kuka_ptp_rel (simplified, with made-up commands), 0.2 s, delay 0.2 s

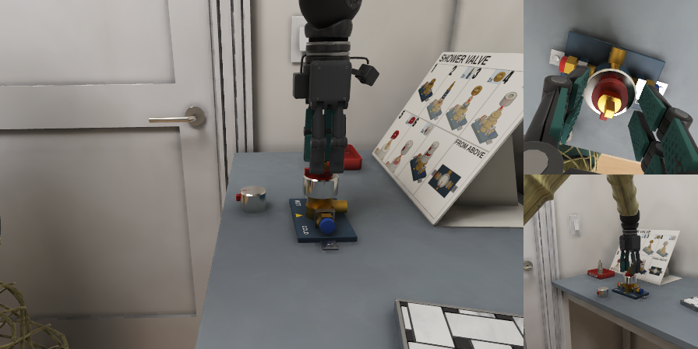R joints 152 32 9 96 -37 -62 36, 743 -415 114, 0 0 -100, -39 -92 0, 52. Torso joints 470. Base. Camera 429 -877 278, 39 86 -33, 91 -41 -1

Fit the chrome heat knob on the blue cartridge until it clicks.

PTP_REL {A1 3.04, A2 -0.80, A3 0.75, A4 4.87, A5 0.12, A6 0.82, A7 3.40}
GRIP(65.5)
